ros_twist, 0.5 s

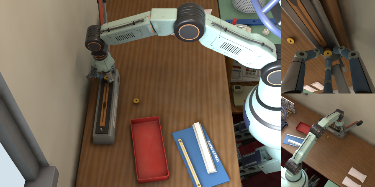R 621 -54 96, 1 -14 -99, 58 -81 12, 31, tips 0 -24 147, 20 12 147, -20 12 147. Base. Camera 287 1017 1317, 12 -62 -77, -99 -9 -8

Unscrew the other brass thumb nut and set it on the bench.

twist: {linear: {x: 0.000, y: -0.001, z: -0.009}, angular: {x: 0.02, y: -0.16, z: -1.07}}
gripper: {position: 0.031}
thumb: {thumb_x: 0.000, thumb_y: 0.000, thumb_z: 0.000}
index: {index_x: 0.000, index_y: 0.000, index_z: 0.000}
middle: {middle_x: 0.000, middle_y: 0.000, middle_z: 0.000}
cmd_vel: {linear: {x: 0.000, y: 0.000}, angular: {z: 0.000}}
